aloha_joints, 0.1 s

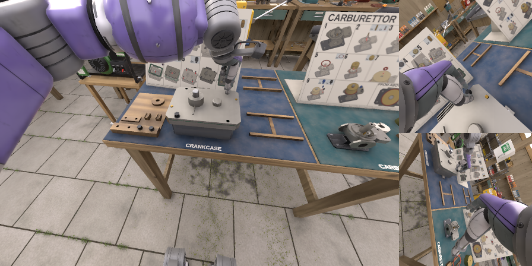R joints 80 138 -32 129 -47 46 137, 348 -385 242, 27 -32 -91, 76 64 0, 96, tips 15 -12 123, 21 106 124, 4 106 125, -13 107 122. L joints 132 21 -93 94 65 -68 61, 597 -34 105, 5 -1 -100, -95 30 -5, 9, tips 18 -29 124, 16 -62 125, 7 -45 63, -10 -42 57. Torso joints 344. Base. Camera 185 10 355, 63 8 -77, 13 -99 0
[2.299, 0.374, -1.628, 1.637, 1.129, -1.186, 1.070, 0.10, 0.018, -0.029, 0.124, 0.016, -0.062, 0.125, 0.007, -0.045, 0.063, -0.010, -0.042, 0.057, 1.393, 2.402, -0.556, 2.256, -0.825, 0.795, 2.392, 1.00, 0.015, -0.012, 0.123, 0.021, 0.106, 0.124, 0.004, 0.106, 0.125, -0.013, 0.107, 0.122, 0.344, 0.000, 0.000, 0.000]

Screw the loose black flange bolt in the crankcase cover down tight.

[2.324, 0.229, -1.652, 1.565, 1.064, -1.486, 1.524, 0.09, 0.016, -0.030, 0.124, 0.016, -0.063, 0.125, 0.007, -0.043, 0.070, -0.010, -0.041, 0.064, 1.394, 2.402, -0.553, 2.255, -0.823, 0.798, 2.392, 1.00, 0.015, -0.012, 0.123, 0.021, 0.106, 0.124, 0.004, 0.106, 0.125, -0.013, 0.107, 0.122, 0.343, 0.000, 0.000, 0.000]
